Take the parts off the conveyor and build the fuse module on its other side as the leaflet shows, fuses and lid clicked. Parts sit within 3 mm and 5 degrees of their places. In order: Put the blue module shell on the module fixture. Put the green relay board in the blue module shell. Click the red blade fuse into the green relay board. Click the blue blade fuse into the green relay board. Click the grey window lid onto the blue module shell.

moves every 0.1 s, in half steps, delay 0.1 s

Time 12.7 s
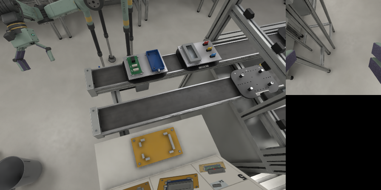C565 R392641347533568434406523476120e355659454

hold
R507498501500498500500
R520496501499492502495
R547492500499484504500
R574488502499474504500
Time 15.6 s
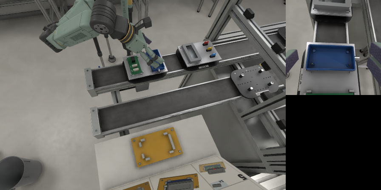C565 R518620351569572513527492404115e409627375

hold
hold
R500506500
R499516502
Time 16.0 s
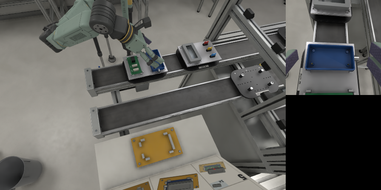C565 R518620351569571512527491404115e409628375

R499530502
R500542503502500501500
R502540501
R500526500
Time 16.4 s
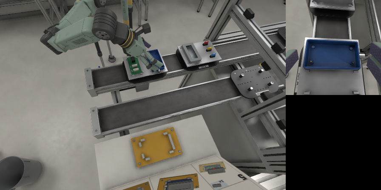C565 R518627351569572513527492404115e408631375

R499514502
R500506500
hold
R500500500500500500476
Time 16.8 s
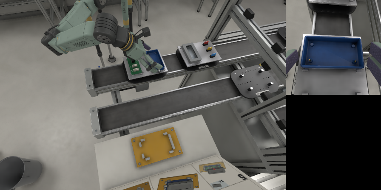C565 R518629351569572513527492404115e407634376

hold
hold
hold
hold
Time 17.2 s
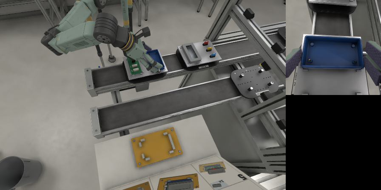C565 R518629351569572513527491404104e407634376

hold
hold
hold
hold
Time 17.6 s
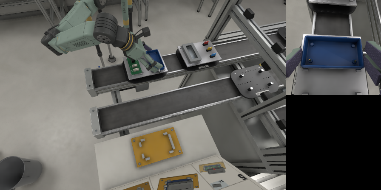C565 R518629351569572513527491404103e407634376

hold
R500490500
R500474500500502500500
R500450497500506500500
R498436493500512500500e507460498
R496452483500530500500e491464505
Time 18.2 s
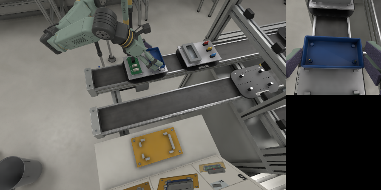C565 R518622350569572511524492403103e408627375

R495476475500546500500e474472512
R493486468498554499500
R492492470498554499500
R492492470500554500500
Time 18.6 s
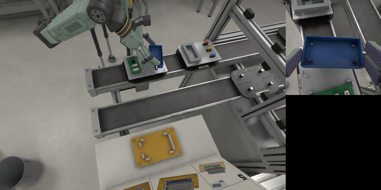C565 R517616345569572487490492401103e402620378

R493492474500548500500
R495494481500538500500
R494494482500532500500
R495496488500522500500
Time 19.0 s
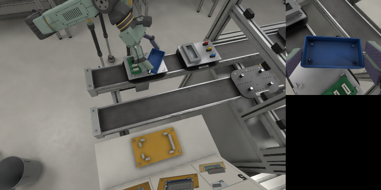C565 R516615340561572465458492410103e400612380

R498498493500512500500
hold
hold
hold
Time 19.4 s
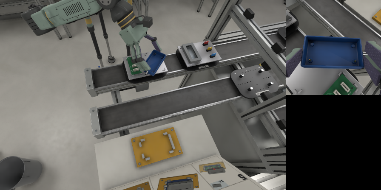C565 R515615338557572461451492413103e401610381

B503501500
B513503500
B526505500
R499504494 B539508500
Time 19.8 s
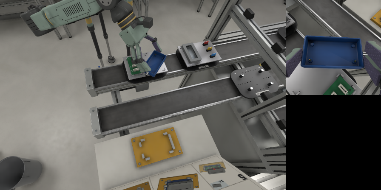C565 R516614333557572460451492413103e401610376

B550510500
B557512500
B559512500
B559512500
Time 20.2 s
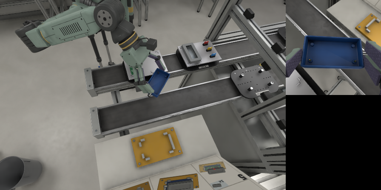C565 R518615312558572461451492413103e403610359

B554511500
B547510499
R500498503498502499500 B538508499
B526506500
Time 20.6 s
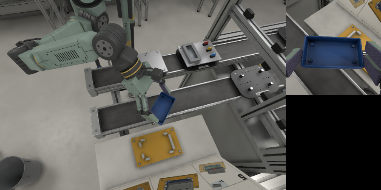C565 R520615287557572461450492414103e406610330

B513503501
hold
hold
hold
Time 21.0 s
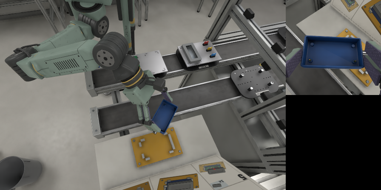C565 R521614284558571460450492414103e406610327

hold
R500500500
hold
hold
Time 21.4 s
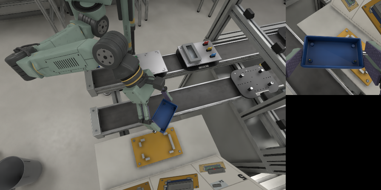C565 R521614284558571460450492414103e406610327

hold
R498504496500506500500
R498508493500514500500
R496516486500526500500
R492524478500538500500
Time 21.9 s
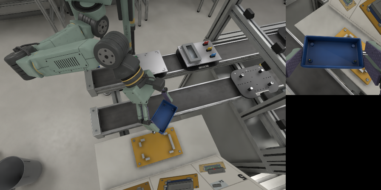C565 R521616283555571456444492418103e407608327

R492530472500548500500
R490534471500554500500
R490534471499554502500
R491530474499550502500
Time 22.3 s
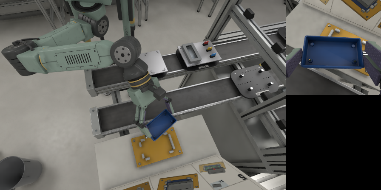C565 R519622278538571441421492440103e410602327

R492526478500544500500
R494520482500534500500
R496514489500522500500
R498508493500514500500
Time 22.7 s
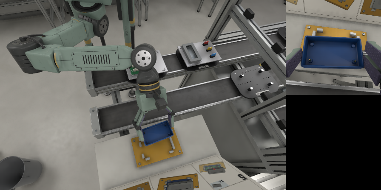C565 R517628272516571432405492470103e419597326

R498504496
hold
hold
hold
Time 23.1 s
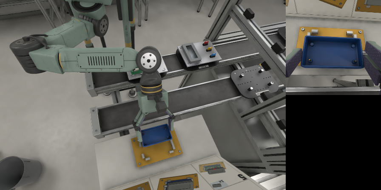C565 R517629272513571431404492474103e420597325

R504502493
R504506483502500501500
R507514470502498501500
R508520462
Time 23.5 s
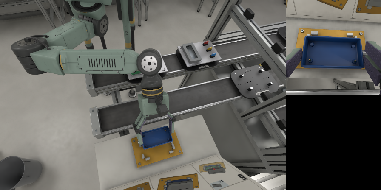C565 R518630268513572432404491473103e422598324

R506524471
R503526487
R501522498
R500516500500500500514
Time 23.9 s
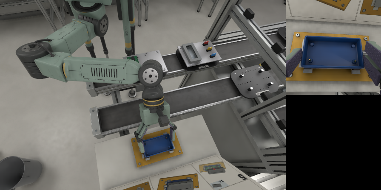C565 R519635264513572431404492473103e423601323

R500508500502500501512
hold
hold
hold
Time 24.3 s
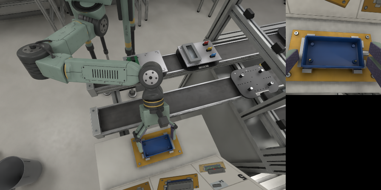C565 R519636264513572432404491473115e423601323

hold
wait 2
R500488500
R500474500
R500448503
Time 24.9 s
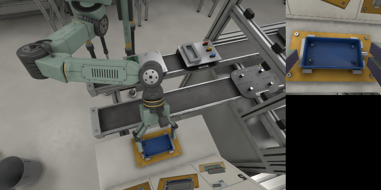C565 R519634264513572432404491473115e423600323

R498430509500496500500
R488432537500480500500
R475450568501462498500e425506524
R466470591503450497500e403530529
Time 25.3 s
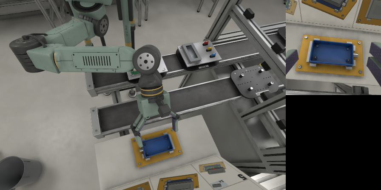C565 R516620272523572435409492459115e416597327

R462490601503446497460e399550530
R463500604503444497460
R463500607504442498460
R463500607506444499460
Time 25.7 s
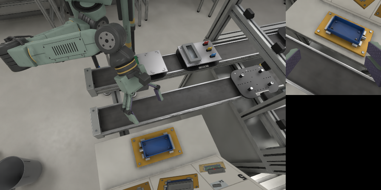C565 R508619294548572450433494426101e395608334

R463500607506444499460
R463500607506442499460
R461500606506442499460
R463498607506442499460e482572509
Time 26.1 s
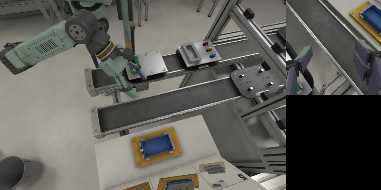C565 R501618314563573473464496407069e387619339

R463500607504444501466
R464500600506446502500
R465500596506448502500
R472500578504456501500
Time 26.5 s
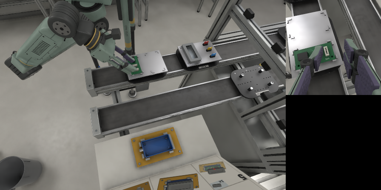C565 R492618339568573504508498400031e384634341

R477500562503466503500
R484500544503476503500
R491500526502486501500
R495502512
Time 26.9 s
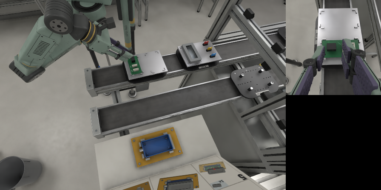C565 R488618349565574517525499403031e385637340

R500502503503498500500
hold
hold
R510502503
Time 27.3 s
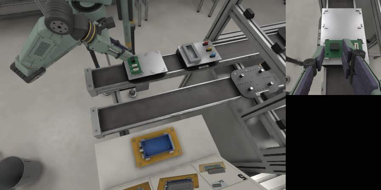C565 R488618349565574518526500404031e385637340

R523506506499500502500
R532516508
R532524508
R522528505
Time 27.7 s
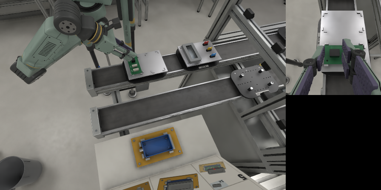C565 R494621351565574518526500404031e387636337

R507526501500500500500
R500524500
R500518500500500500479
R500510497
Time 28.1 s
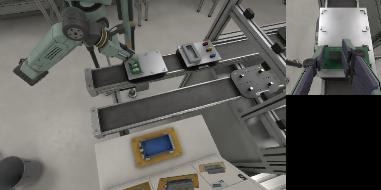C565 R495626351565574518526500404031e387639338

R501504496
hold
hold
hold
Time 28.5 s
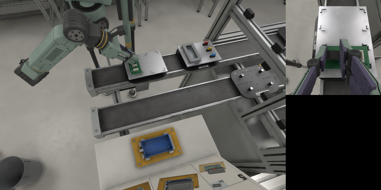C565 R495626350565574518527500404021e387640338

R500486500
R501472496
R506452484500508500500
R511444468500518500500
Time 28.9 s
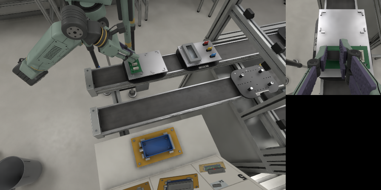C565 R496621349565574517524500403021e388635337

R523466435500536500500
R534494406500552500500
R538510391498560499500
R537512393498562499500e503452503
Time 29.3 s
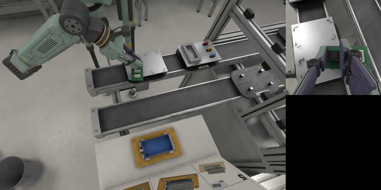C565 R502617331566575495492501400021e388623337

R537512390498564499500e510448498
R537512390498562499500
R536512392498562499500
R534512393497562500500
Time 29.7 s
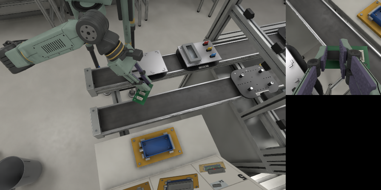C565 R510620308557575467448501414021e393610335

R534514390497562500500
R535512396498560499500e570444475
R533512398498560499500e584458468
R532510402497556500500e591486459
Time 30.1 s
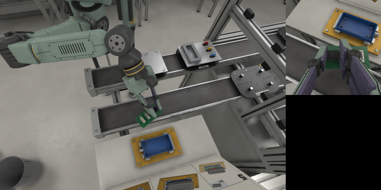C565 R518622285537575445416501445021e408598330

R527510418497546500500e583498465
R520510439497536500500e566496477
R513504459497526500500e547500484
R508502475498516499500e531508487
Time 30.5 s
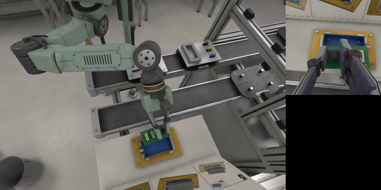C565 R523624271520575436404500471021e423597324

R502504488500508500500e514508493
R500504497
hold
hold
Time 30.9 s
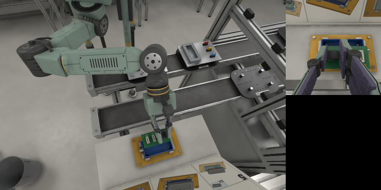C565 R523624270518575436403500474021e425598323

R505506488
R508512478500498500500
R508524475
R506530477
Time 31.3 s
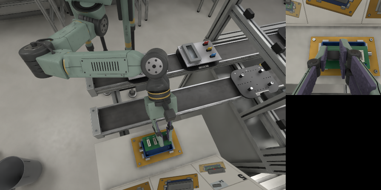C565 R524627266518575436404500473021e426600322

R504528485498500499500
R501522496
R499518502
R499516502500500500514
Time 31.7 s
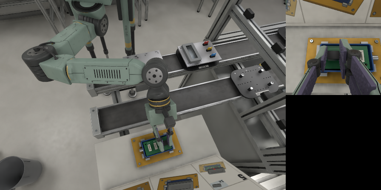C565 R525632264518574435404501473021e426603322

R500510500500500500504
hold
hold
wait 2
R500488500
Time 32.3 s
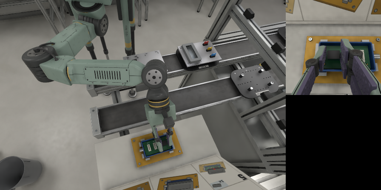C565 R525633264518574435404501473025e426603321

R500472500
R502446501
R504428508500496500500
R519432539502484501500
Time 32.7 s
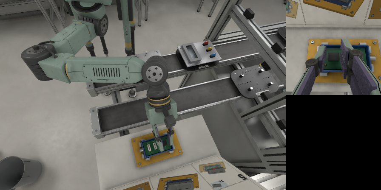C565 R525625264519574436404501473025e427598323

R537454575502470501500
R547478597502460501500
R549494601503458503497
R552502606503456503507
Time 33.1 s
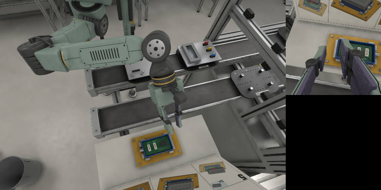C565 R533617281532575442413500451025e427596324

R554504607504456501500e512520489
R552504606504456501500
R552504609503456503500
R552504609503456503500
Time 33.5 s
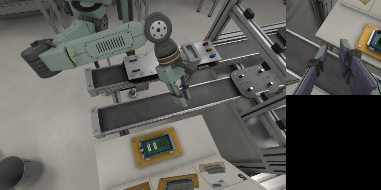C565 R544617304548577457433500426022e430599322

R553504612503454503500
R552504609503454503500
R552502609503456503500
R551502608502456504500e559510492
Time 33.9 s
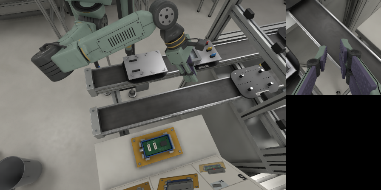C565 R555618328557578476461500408022e440600320

R551504610502456504500e566512493
R550504609502456504500e571510496
R550502609500456503500
R548502602502458501500
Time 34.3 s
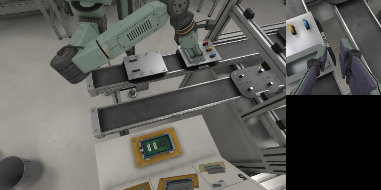C565 R566618352559580495493500400022e455602320

R544502594502460501500
R535502576500468503500
R528500563500476503500
R518500544500482500500
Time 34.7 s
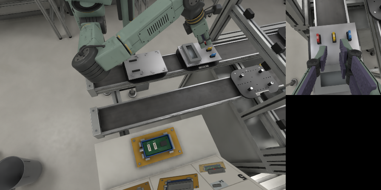C565 R575619371557582511520500402022e468602322

R511500525500490500500
R505500509
R503500503501498498500
hold
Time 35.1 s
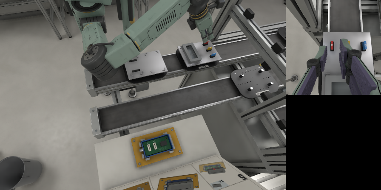C565 R577619376555582515526500403022e471602323

R498500499500500500500
R500502500
R507508504
R515518507
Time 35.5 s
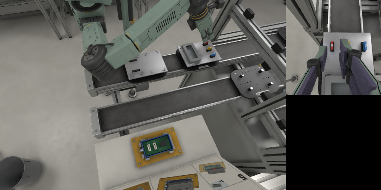C565 R577619376556582515526500404022e471602323

R518532507502502501500
R515540507e514520499
R507534504e508520496
R502522501
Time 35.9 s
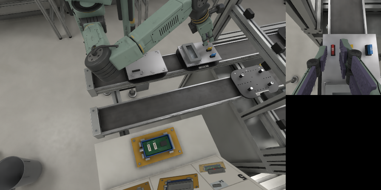C565 R580626378555582515526501403022e474606323

R500510500
R500504500
hold
R500500500500500500478
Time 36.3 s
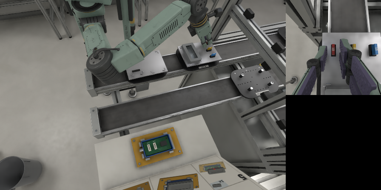C565 R580628378555582515526501403022e474606322

hold
hold
hold
hold
